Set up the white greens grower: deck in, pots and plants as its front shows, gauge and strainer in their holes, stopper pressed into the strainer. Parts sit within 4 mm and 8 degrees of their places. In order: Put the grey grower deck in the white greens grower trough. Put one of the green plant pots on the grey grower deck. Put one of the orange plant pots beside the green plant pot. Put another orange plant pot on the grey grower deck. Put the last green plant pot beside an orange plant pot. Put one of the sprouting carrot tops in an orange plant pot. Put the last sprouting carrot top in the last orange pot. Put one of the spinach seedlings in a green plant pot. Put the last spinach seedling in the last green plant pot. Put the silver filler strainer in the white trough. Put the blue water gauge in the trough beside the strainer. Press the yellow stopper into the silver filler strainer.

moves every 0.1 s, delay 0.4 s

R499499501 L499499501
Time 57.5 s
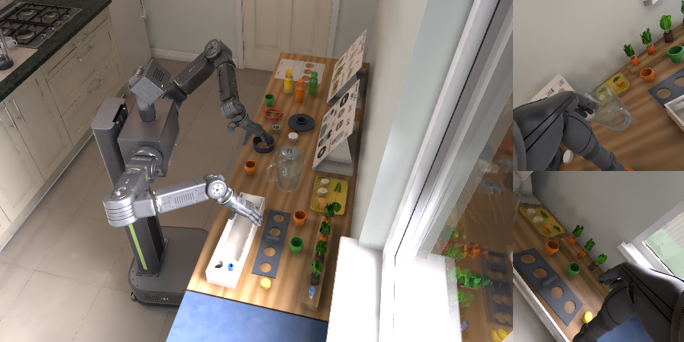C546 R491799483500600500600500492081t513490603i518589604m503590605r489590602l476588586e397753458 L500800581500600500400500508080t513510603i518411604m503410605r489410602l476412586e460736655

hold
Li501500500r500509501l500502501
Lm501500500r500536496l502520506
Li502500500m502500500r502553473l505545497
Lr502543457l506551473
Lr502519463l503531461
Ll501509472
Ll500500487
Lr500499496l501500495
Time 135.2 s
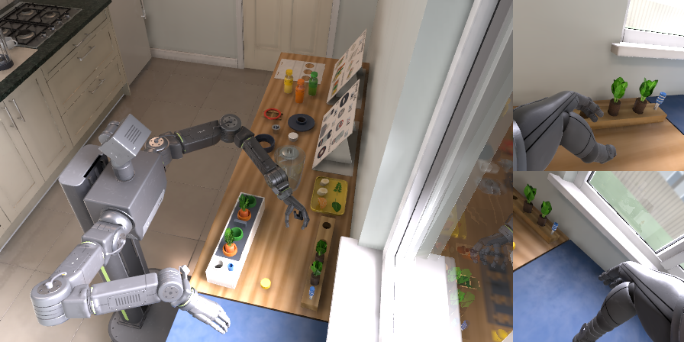C546 R467799390500600500597500476081t513490603i518589604m503590605r489590602l476588586e370753381 L541833498493570429400498508045t512490604i520432605m506432605r492466555l482468550e474786588

L523503480500483499500
L515502486500488499500
hold
L502500498500497500500
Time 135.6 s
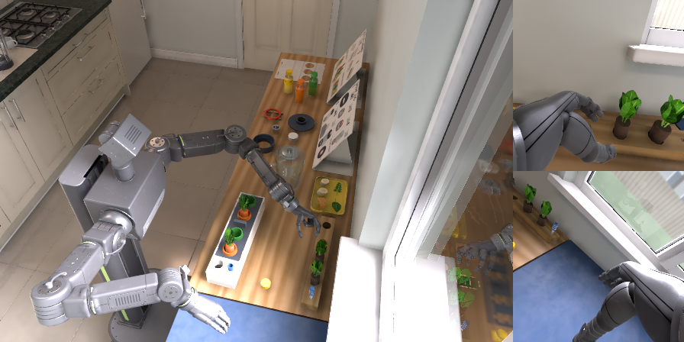C546 R467799390500600500597500476081t513490603i518589604m503590605r489590602l476588586e370753381 L553835489512571430402499482045t512490604i520432605m506432605r492466555l482468550e479791574

hold
hold
hold
L501506495t500498500i500502500m500502500
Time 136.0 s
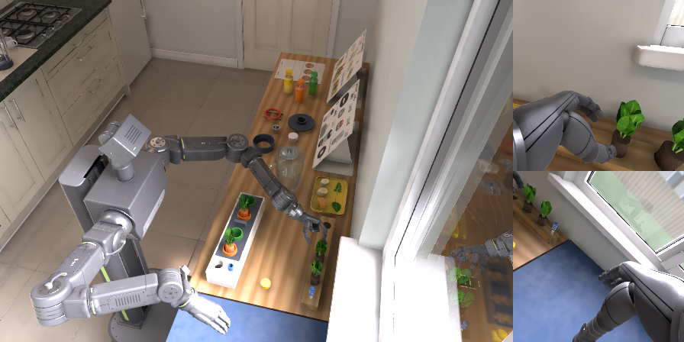C546 R467799390500600500597500476081t513490603i518589604m503590605r489590602l476588586e370753381 L557835485520571432404500472045t512490604i520432605m506432605r492466555l482468550e480793568

L503513488t500495500
L504519482t500498500
L505522480500500499500t500496500i500502500m500502500e501511471
L504521481t500501500i500501500m500501500
L504518483t500498500i500503500m500503500
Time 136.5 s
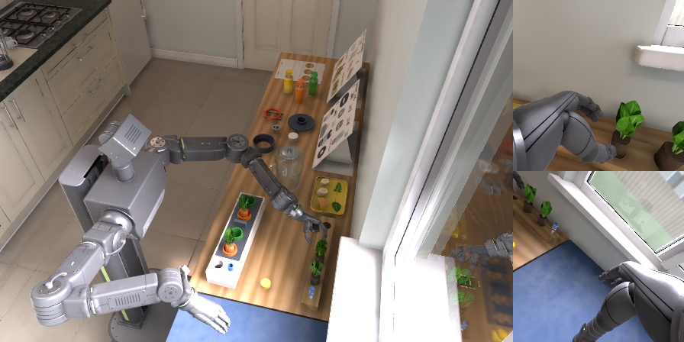C546 R467799390500600500597500476081t513490603i518589604m503590605r489590602l476588586e370753381 L558836484519571432404500472043t512489604i520433605m506432605r492466555l482468550e480794566

L502513488t500496500i500505500m500505500
L501508494i500505500m500505500
L500503498t500496500i500505500m500505500
L500501500t500501500i499500500m500505500
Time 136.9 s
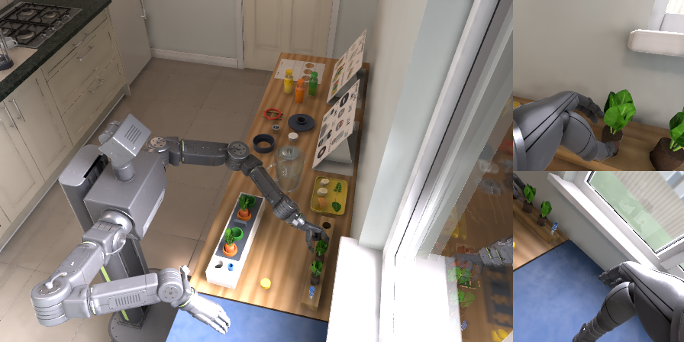C546 R467799390500600500597500476081t513490603i518589604m503590605r489590602l476588586e370753381 L560843478520571432404500472039t512486604i520435605m506434605r492466555l482468550e481797557

Lm500505500
L499500500t500496499i500502499m500501499
Lt500490498i500505499m500501499r500500499l501499499
Lr500500497l501500498
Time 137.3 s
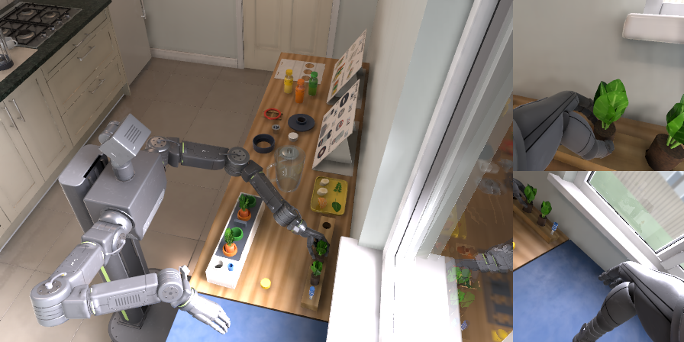C546 R467799390500600500597500476081t513490603i518589604m503590605r489590602l476588586e370753381 L560846475520571432404500472031t513483605i520439605m506440605r492466555l482468550e480799554

Lt500494499i500503500l501500498
Lt501494499i500504499m499503499l500500498
Lt501493499m499504499r500500498l500500498
L499498501i499504499r500500498
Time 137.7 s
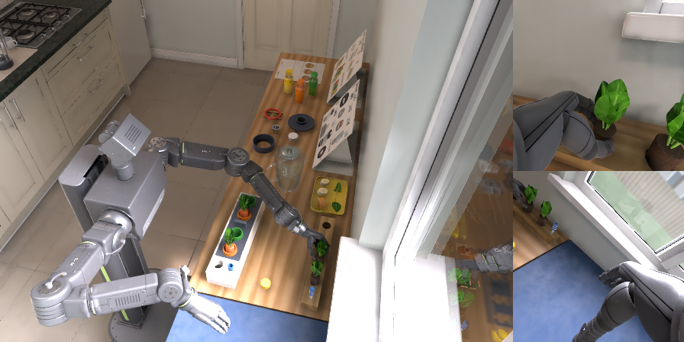C546 R467799390500600500597500476081t513490603i518589604m503590605r489590602l476588586e370753381 L560846475520571432404500472029t513482604i520440605m506441605r492466554l482467549e480799554

L499489501t501492499r500500498l501499498
L499476501i499504500r500500498
L498460502i500505500r500500498l500499498
L495448505500501500500t500492499i500506499m500504499r500499498e503472515
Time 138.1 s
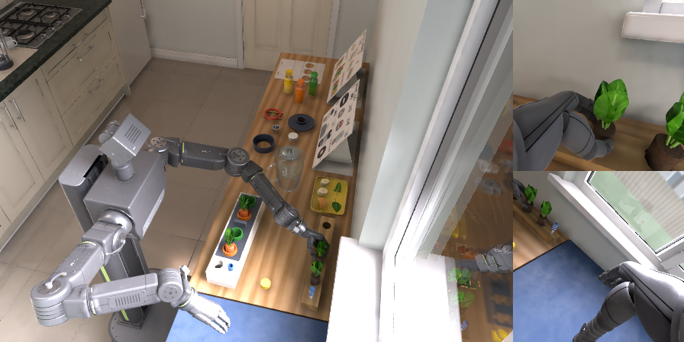C546 R467799390500600500597500476081t513490603i518589604m503590605r489590602l476588586e370753381 L560846475520571432404500472027t513481604i520441605m505442605r492466552l482467547e480799554

L485448516500503500500t500491499m500505499r500499498e502470530
L473453528500506500500t501490498i499506499l500499499e497472548
L463463540500509500500t501489498i499506499m500505499r500499499e490478563
L456471547500511500500e485482567
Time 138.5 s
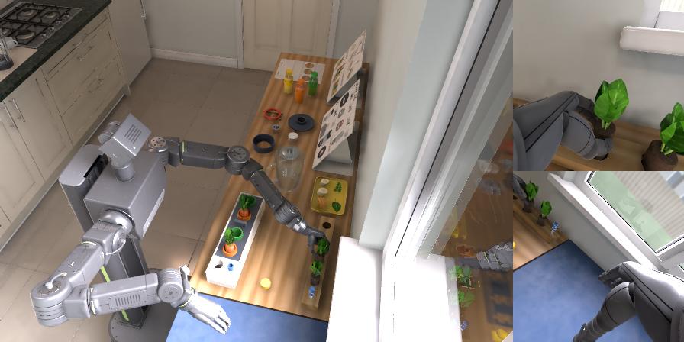C546 R467799390500600500597500476081t513490603i518589604m503590605r489590602l476588586e370753381 L560838475520571432404500472026t513480604i520441605m505442605r492466549l482466544e481794557

L452478550500512500500t501488497i499507498m500506498e478487569
L450483551500512501500e473489567
L449488552500512501500e468491565
Re502497501 L449492552500512501500e463492561
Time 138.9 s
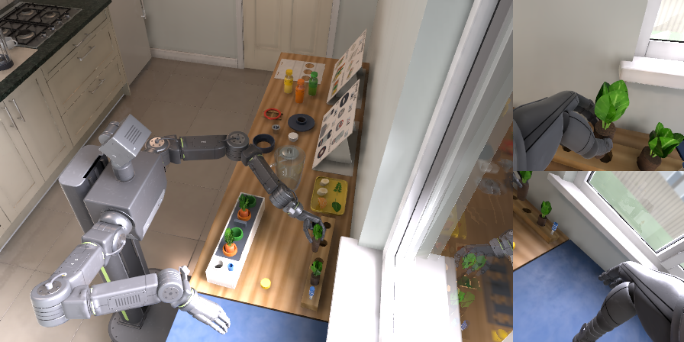C546 R467799390500600500597500476081t513490603i518589604m503590605r489590602l476588586e370753381 L552823483516571431402501478024t512480604i520442605m505443605r492465548l482465543e479785574

L449497552500512501500
L449500552500512501500
L449501553500513501500
L448504553500513501500
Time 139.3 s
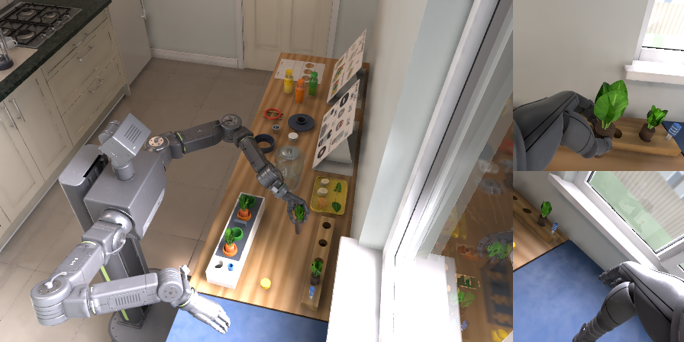C546 R467799390500600500597500476081t513490603i518589604m503590605r489590602l476588586e370752381 L536818500508571430400501490023t512479604i519443605m505444605r492464548l482465543e469782596

L448506552500512500500
L449507551499512500500
L451509550500512500500
L454509547500511501500
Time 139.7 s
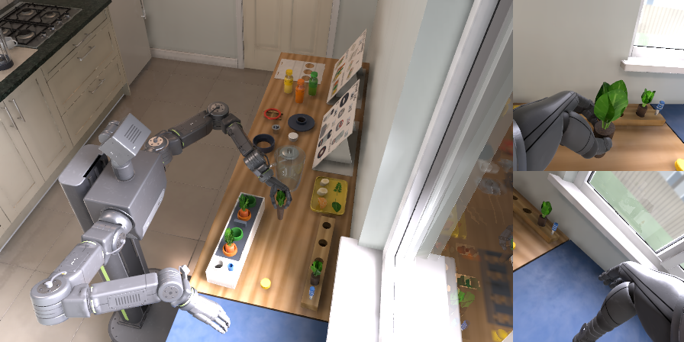C546 R467799390500600500597500476081t513490603i518589604m503590605r489590602l476588586e370752381 L519818516498571430400501503022t512479604i519443605m505444605r492464548l482465543e453782613

L462508538500509500500
L471507529500507500500
L482504517
L491502509500503501500
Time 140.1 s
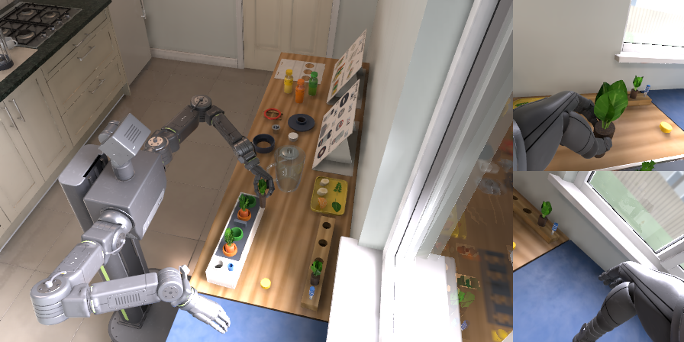C546 R467799390500600500597500476081t513490603i518589604m503590605r489590602l476588586e370752381 L501820534488571431402501518022t512479604i519443605m505444605r492464548l482465543e433784625

L496501503
hold
hold
hold
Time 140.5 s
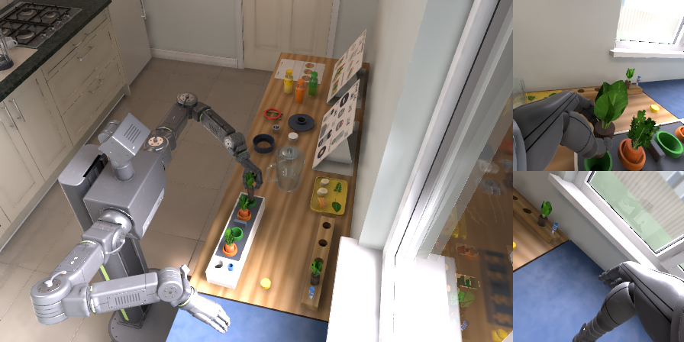C546 R467799390500600500597500476081t513490603i518589604m503590605r489590602l476588586e371752381 L494822541485571431403501523022t512478604i519443605m505444605r492464548l482465543e423784628

L499508501498500500500
L499516502497500501500
L499525502497500501500
L499528502
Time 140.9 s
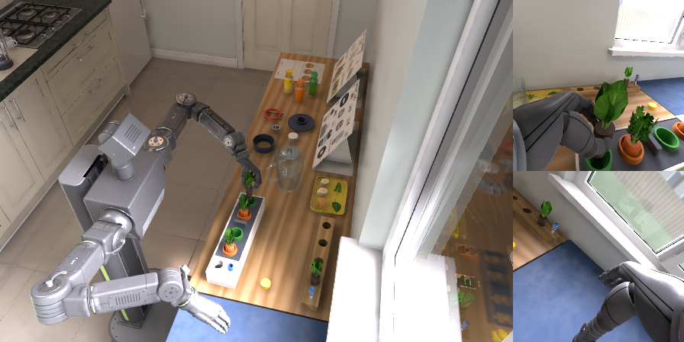C546 R467799390500600500597500476081t513490603i518589604m503590605r489590602l476588586e371752381 L493822542483571431403500524022t512478604i519443605m505444605r492464548l482465543e423784628

L499529501
L499527501
L499522501
L499517501t502492498i500505499m500504499
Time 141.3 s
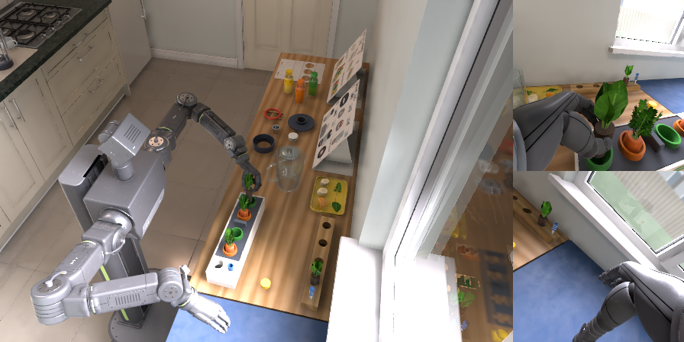C546 R467799390500600500597500476081t513490603i518589604m503590605r489590602l476588586e371752381 L493829542482568429403500524022t512478604i519443605m505444605r492464548l482465543e424784628

L499511500t501497500i500502500m500501500
Lt500501500i500499500m500499500
Li500499500m500499500
L499499501t500501500i500498500m500498500
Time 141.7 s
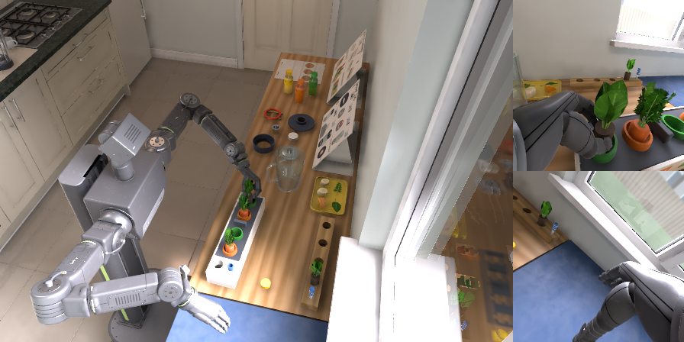C546 R467799390500600500597500476081t513490603i518589604m503590605r489590602l476588586e370752381 L493837542482568429403500524022t512479604i519443605m505444605r492464548l482465543e426785627

L499497502t500502500i500498500m500497500
L499496503t500506500i500494500m500494500r500500501l500500501
Li500494500m500494500r500501504l500501503
L499498502499500500500i500496500r500501503
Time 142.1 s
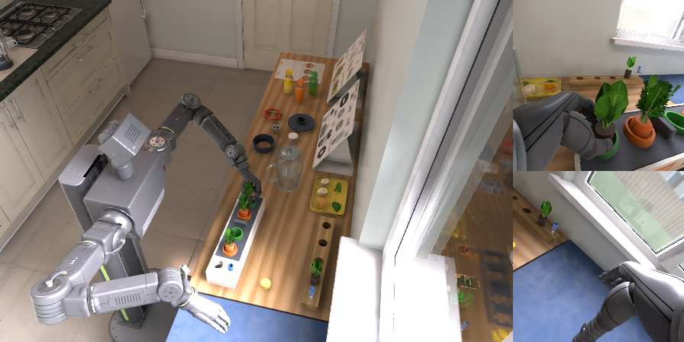C546 R467799390500600500597500476081t513490603i518589604m503590605r489590602l476588586e370752381 L493838542482568429403500524026t512481604i520441605m505442605r492464548l482465543e426785627

Lm500498500r500502503l501502503
Lr500502503l501501503
Ll501501502
Lr500500502
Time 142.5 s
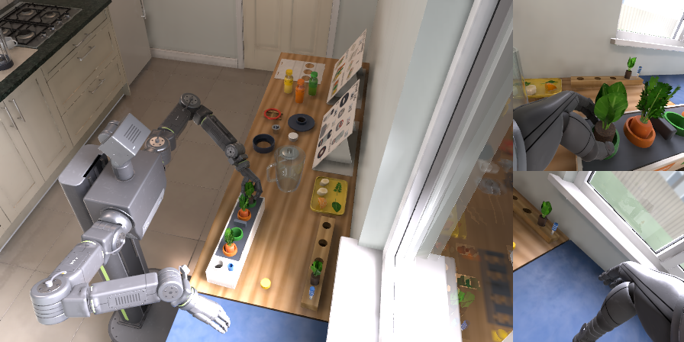C546 R467799390500600500597500476081t513490603i518589604m503590605r489590602l476588586e370752381 L493838543482568429403500524038t512486604i520435605m505436605r492465551l482466546e426785627

L500496503t500502500i500498500m500498500l500500502
L502490510r500500501
L505480519r500500501
L507470528e481501504
L509459529t501502500i500498500m500498500r500499501e481501503
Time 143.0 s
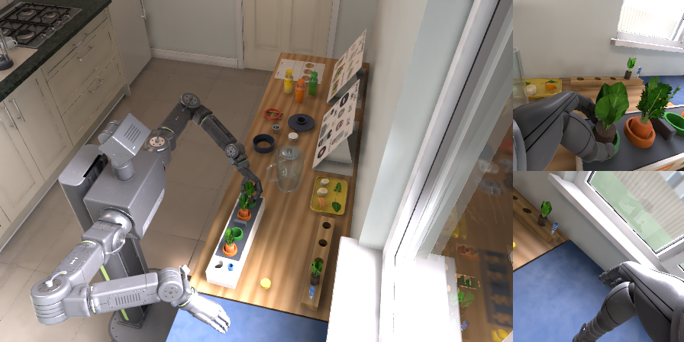C546 R467799390500600500597500476081t513490603i518589604m503590605r489590602l476588586e371752381 L493838543482568429403500524039t512487604i520435605m505435605r492467554l483467548e425785627

L512449524500500500500e487502503
L513444517
L514444511
L512450506
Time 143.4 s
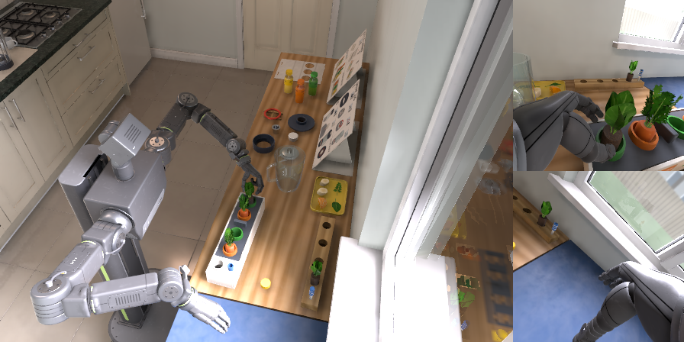C546 R467799390500600500597500476081t513490603i518589604m503590605r489590602l476588586e370753381 L495831549482568429403500524043t512488604i520433605m505433605r492467555l482467550e420785629

L509460504
L505472502
hold
hold
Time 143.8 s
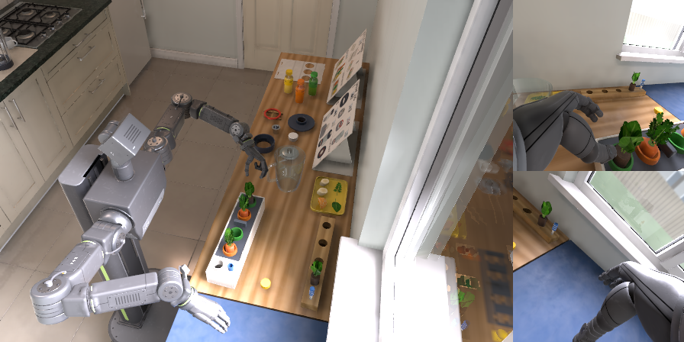C546 R467799390500600500597500476081t513490603i518589604m503590605r489590602l476588586e371752381 L500814555482568429403500524046t513490604i520431605m505431605r492466556l482467550e420785629

L500498500
hold
hold
B500501499
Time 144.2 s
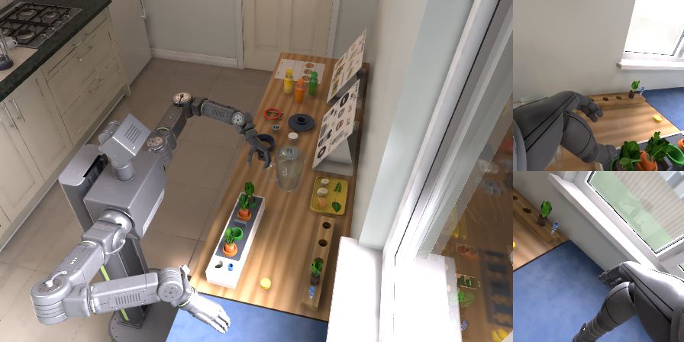C546 R467799390500600500597500476081t513490603i518589604m503590605r489590602l476588586e370752381 L502805556482568429403500524046t513490604i520431605m505431605r492466556l482467550e421784628

B498502492
B495504480
B491508465
B488511451
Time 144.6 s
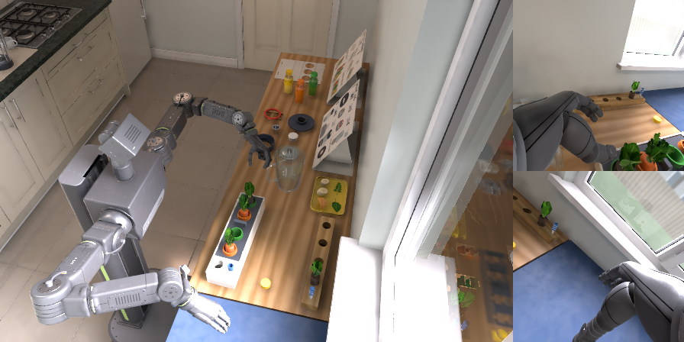C546 R467799390500600500597500476081t513490603i518589604m503590605r489590602l476588586e370752381 L502805556482568429403500524046t513490604i520431605m505431605r492466556l482467550e422784628

B486514439
B484515431
B483517427
B483517425
